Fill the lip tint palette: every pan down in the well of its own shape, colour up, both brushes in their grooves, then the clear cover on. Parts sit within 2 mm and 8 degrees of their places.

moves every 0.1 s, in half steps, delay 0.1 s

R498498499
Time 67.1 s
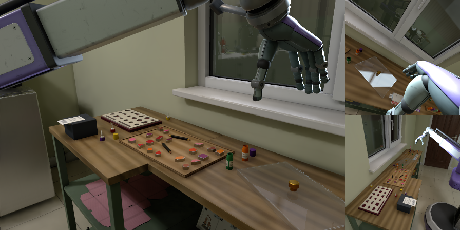C517 R552528368500600500590500543093t515490622i521603619m504605623r487605619l472601598e504485355

hold
Ri501500500r500493502l500498501
Ri502500500m501500500r500464501l501481507
Ri502500500m502500500r501442485l504457503
Rm502500500r503439464l509440482
Rr504461462l509452467
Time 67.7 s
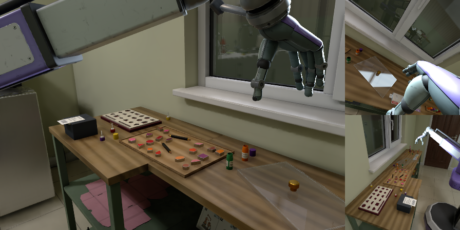C517 R552528368500600500590500543093t515490622i523603619m505605623r487571620l473582605e504485355

Rr503484472l507474470
Rl503492484
Rl502498495
Rr500499498l501500498 B500505500
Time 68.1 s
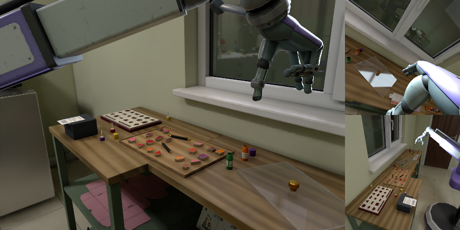C517 R552528368500600500590500543093t515490622i523603619m506605623r491532581l481533573e504485355

Rr500500498 B501518500
Rr500500498 B503533500
B504546500
B504552500
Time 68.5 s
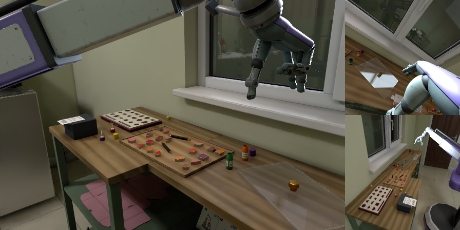C517 R549528374500600500590500543093t515490622i523603619m506605623r491532579l482533571e502485362

B504551500
B503542500
B502527500
hold
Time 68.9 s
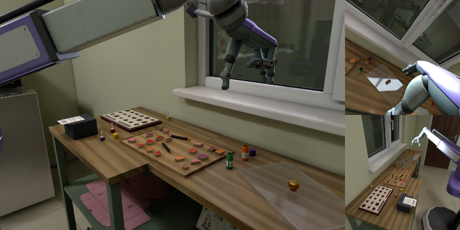C517 R542528394500600500590500543093t515490622i523603619m506605623r491532578l482533571e494485381

hold
hold
hold
R492508511500494500500t500501500m500499500
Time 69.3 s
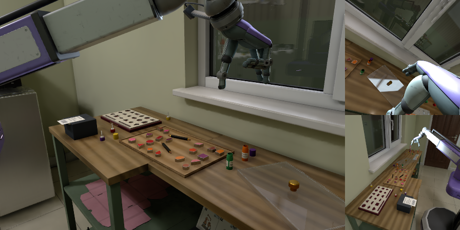C517 R541528396500600500590500543093t515490622i523603619m506605623r491532578l482533571e494485383

R487520520500486500500t500504500i500497501m500496500
R478534534500476500500t500508500i500493502m500493500
R471542546501470498500t500510500i500491503m500490500
R466552557501464498500t500511500i500492502m500489500
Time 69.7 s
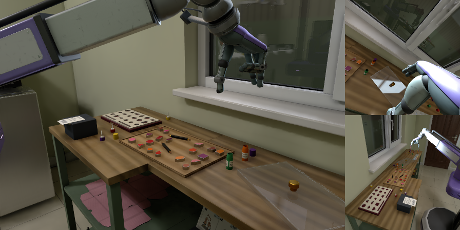C517 R539532399500600500586500550092t515494622i523600620m506601623r491532578l482533571e493489385

R464556560501462498500t500511500i500493502m500489500
R463558562502460501500t500511500i500493501m500489500
R463558562502460501500t500510500i500491501m500489500
R463558562502460501500t500507500i500490501m500489500
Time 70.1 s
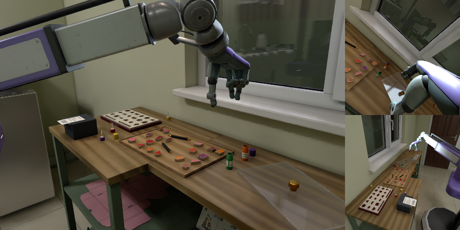C517 R532543411501600500571499570067t515508622i523591623m506588623r491532578l482533571e490498390

R463558562503460499500t500505500i500489500m500489500
R463558562503460499500t500505500i500490500
R463558562503460499500t500505500i500493500m500495500
R464560560502460501500t500506500m500496500
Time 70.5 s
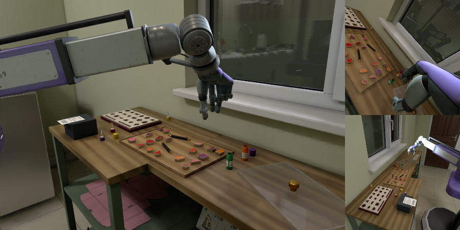C517 R525554423501600501550498587045t515516622i523577623m506574623r491532578l482533571e489508397

R463558562502460501500t500507500i500495500
R463558562502460501500t500498500r500499498l501500499
R463558562502460501500t500499500r500500499l501500500
R464558560502460501500t500502500
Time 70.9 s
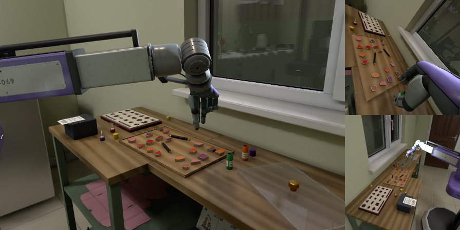C517 R518566435501600502525498597034t515522622i523571623m506571623r492532578l482533570e490518405

R464560560502460501500t500504499i500499499m500499499
R463558562503460499500r500499498l500500499
R464558560503460499500t500502500i500501500m500501500r500499500l500500501
R467554555502464501500l500500501
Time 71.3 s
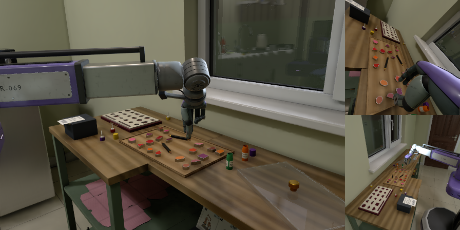C517 R511578447500600503498497600031t515523622i523570622m506570622r492531578l482532570e491529415

R472548549500468500500m500501501r500500501
R479538536500478500500
R485528524500484500500
R493516510
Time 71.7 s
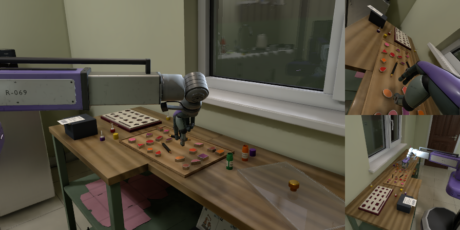C517 R506588457500600503476497597032t515524622i523571623m506571623r492531578l482532571e492537424

hold
hold
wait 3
R499496497
hold
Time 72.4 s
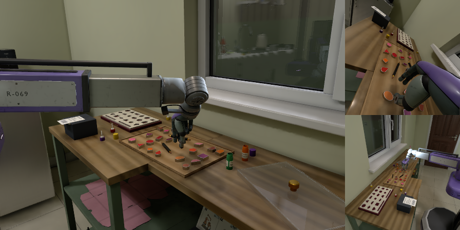C517 R505590459499600503473497596032t515524622i523571623m506571623r492531579l482532571e492539426

hold
hold
R498498499
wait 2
R497518492
R498538487
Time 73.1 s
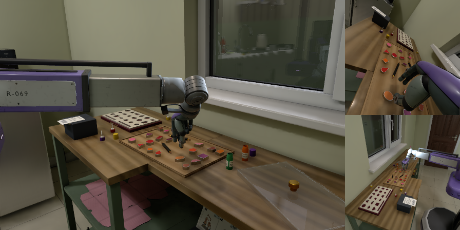C517 R505590459499600503473497596032t515524622i523571623m506571623r492531579l482532571e492539426

R498550483502502501500
R498548483
R498540487
R498528495
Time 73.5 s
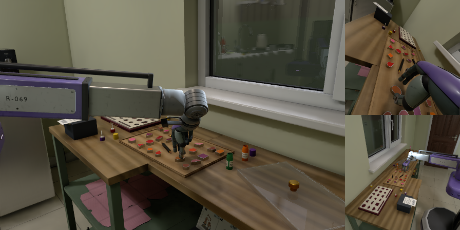C517 R504600456499600504474496596032t515524622i523571623m506571623r492531579l482532571e492546423

R498518499
R498512499
R498508499
R500506500
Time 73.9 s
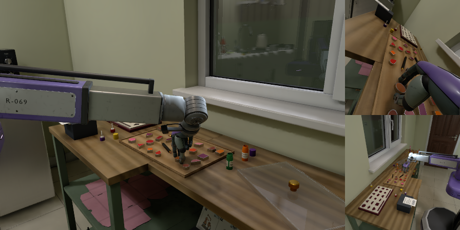C517 R504603455499600504474496596031t515525622i523571623m506571623r492531579l482532571e492550423

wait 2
R498500499t499500500
R497496496t499501500i500498500m500497500
Rt500504500i500495500m500494500
Rt500504500i500495500
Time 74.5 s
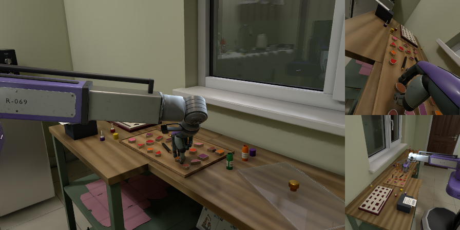C517 R504603455499600504474496596030t515525622i523570623m506569623r492531579l482532571e491550423

R498496499t500504500i500494500m500494500
Rt500504500i500495499m500494499
Rt500504500i500494499m500494499
Rt500499500m500499499
